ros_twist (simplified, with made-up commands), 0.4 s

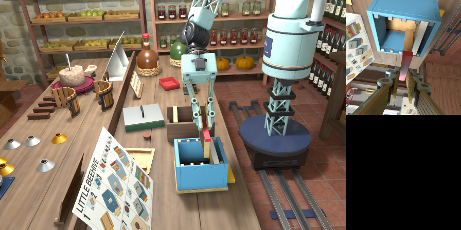R 623 888 229, -3 78 -63, -100 -4 0, 16. Base. Camera 716 1647 706, 1 -86 -50, -100 1 -4

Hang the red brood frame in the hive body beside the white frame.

twist: {linear: {x: 0.000, y: 0.001, z: -0.030}, angular: {x: 0.00, y: 0.00, z: 0.00}}
gripper: {position: 0.009}
cmd_vel: {linear: {x: 0.000, y: 0.000}, angular: {z: 0.000}}
